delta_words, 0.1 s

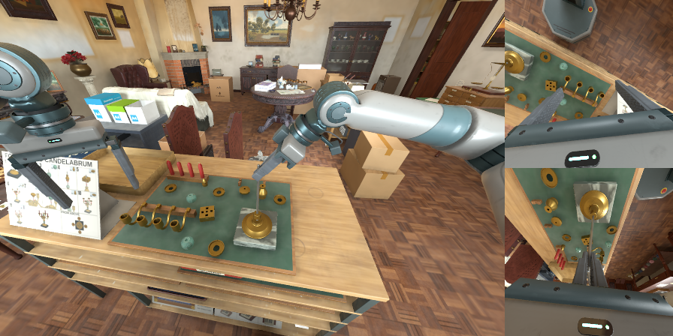R 17 311 380, -55 82 16, -28 0 -96, 7. L -367 296 293, 0 100 0, -89 0 -46, 128. Base. Camera 1444, 0 60 80, 100 0 0

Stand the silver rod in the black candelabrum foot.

R right 1 down 3 close 7 L right 0 B500500500
